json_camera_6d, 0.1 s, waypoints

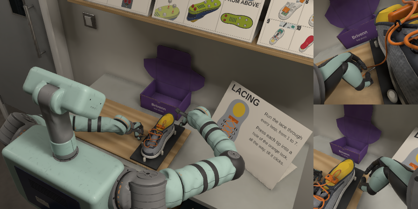R 111 85 1429, -52 51 69, 47 -49 73, 3, tips 15 28 91, 15 51 92, 5 36 62. L -73 158 1558, 34 75 57, -18 64 -74, 4, tips 15 -28 90, 15 -51 91, 5 -37 62. Base. Camera 1150, 0 -76 -65
{"right": {"position": [0.111, 0.085, 1.429], "rotation": [-0.712, -0.702, -0.012, 0.475, -0.494, 0.728], "gripper": 0.003, "thumb": [0.015, 0.028, 0.091], "index": [0.015, 0.051, 0.092], "middle": [0.005, 0.036, 0.062]}, "left": {"position": [-0.073, 0.158, 1.558], "rotation": [0.923, -0.148, -0.356, -0.183, 0.644, -0.743], "gripper": 0.004, "thumb": [0.015, -0.028, 0.090], "index": [0.015, -0.051, 0.091], "middle": [0.005, -0.037, 0.062]}, "base": [0.000, 0.000, 0.000]}

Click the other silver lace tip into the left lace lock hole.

{"right": {"position": [0.111, 0.085, 1.429], "rotation": [-0.712, -0.702, -0.012, 0.475, -0.494, 0.728], "gripper": 0.003, "thumb": [0.015, 0.028, 0.091], "index": [0.015, 0.051, 0.092], "middle": [0.005, 0.036, 0.062]}, "left": {"position": [-0.069, 0.160, 1.560], "rotation": [0.922, -0.146, -0.359, -0.187, 0.644, -0.742], "gripper": 0.003, "thumb": [0.015, -0.029, 0.090], "index": [0.015, -0.050, 0.092], "middle": [0.005, -0.036, 0.062]}, "base": [0.000, -0.001, 0.001]}
